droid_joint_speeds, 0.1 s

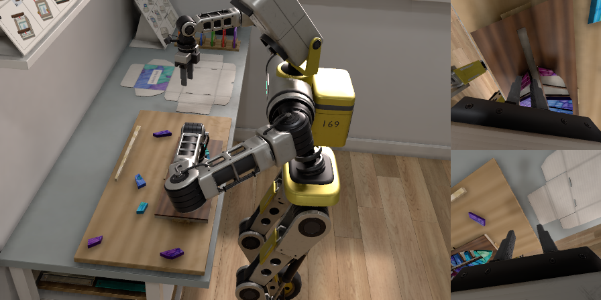R joints 102 80 -105 106 92 -87 -137, 389 -402 169, 0 0 -100, -29 -96 0, 45. L joints 72 32 -97 121 -111 84 -33, 312 79 55, -1 0 -100, 83 -56 -1, 19. Torso joints 429. Base. Camera 180 1257 1097, 3 -80 -60, -100 -6 3

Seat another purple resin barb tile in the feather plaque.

[0.00, 0.00, 0.00, 0.00, 0.00, 0.00, 0.00, 0.59, -0.02, -0.01, -0.01, -0.01, -0.02, -0.01, 0.00, 0.85, 0.000, 0.000, 0.000, 0.00]
